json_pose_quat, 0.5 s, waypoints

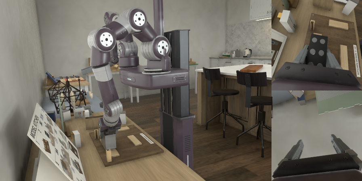R 307 -415 1150, 95 -12 -29, 12 99 -1, 94. L 285 84 879, 0 -66 -75, -100 0 0, 56. Base. Camera 496 1067 1276, -35 -92 -19, -93 36 -5
{"right": {"position": [0.307, -0.415, 1.150], "rotation": [0.594, 0.045, 0.803, -0.041], "gripper": 0.094}, "left": {"position": [0.285, 0.084, 0.879], "rotation": [0.249, 0.662, -0.662, 0.250], "gripper": 0.056}, "base": [0.000, 0.000, 0.000]}

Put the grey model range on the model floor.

{"left": {"position": [0.285, 0.085, 0.867], "rotation": [0.247, 0.665, -0.659, 0.250], "gripper": 0.046}}
